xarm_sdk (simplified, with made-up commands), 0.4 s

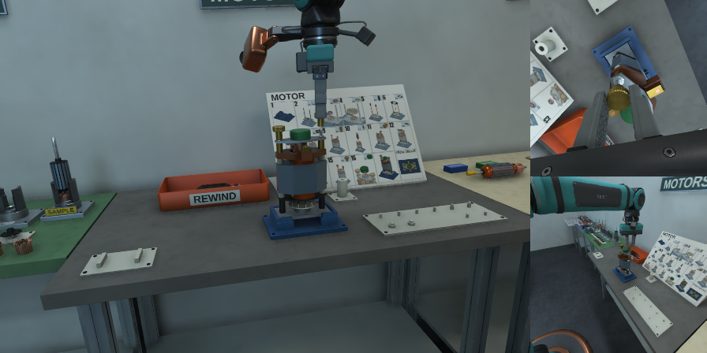R 677 -40 239, 0 0 -100, -80 60 0, 23. Base. Camera 110 379 313, 86 -43 -28, -47 -88 -6
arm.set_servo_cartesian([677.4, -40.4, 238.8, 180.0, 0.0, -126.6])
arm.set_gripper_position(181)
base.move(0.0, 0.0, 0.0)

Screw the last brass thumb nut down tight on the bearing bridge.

arm.set_servo_cartesian([677.3, -40.8, 221.8, 180.0, 0.0, -126.6])
arm.set_gripper_position(0)
base.move(-0.1, -0.2, 0.0)
